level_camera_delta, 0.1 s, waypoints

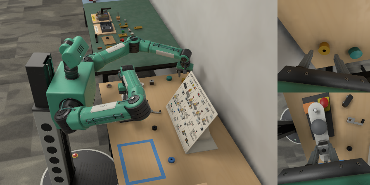R -70 1166 1488, 0 100 3, 98 -1 20, 27. L 320 1274 1904, 7 97 25, -95 -1 30, 62. Base. Camera 1325, 0 60 80, 100 1 0

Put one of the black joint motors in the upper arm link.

R498510496500500500473 L500499500500500500500 B500500500
